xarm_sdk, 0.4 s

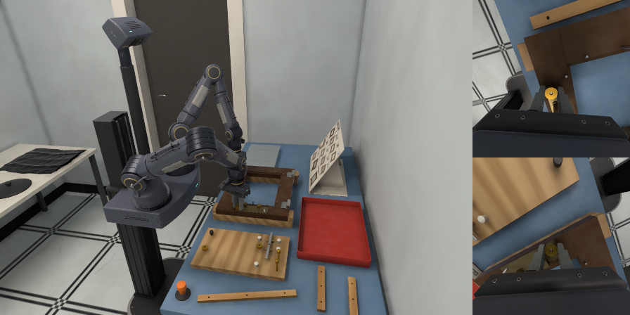R 398 -7 89, 0 1 -100, -91 41 0, 25. L 314 304 89, 0 0 -100, 94 -33 0, 23. Base. Camera 705 -1111 907, -24 86 -45, 97 24 -5
right.set_servo_cartesian([398.0, -7.0, 89.0, 179.9, 0.3, -114.3])
right.set_gripper_position(191)
left.set_servo_cartesian([314.0, 303.7, 89.3, 179.8, 0.0, 70.6])
left.set_gripper_position(179)
base.move(0.0, 0.0, 0.0)

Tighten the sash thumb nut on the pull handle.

right.set_servo_cartesian([398.0, -6.7, 89.4, 179.8, 0.3, -114.2])
right.set_gripper_position(129)
left.set_servo_cartesian([314.3, 303.2, 90.0, 179.8, 0.1, 71.2])
left.set_gripper_position(295)
base.move(0.0, -0.1, 0.0)
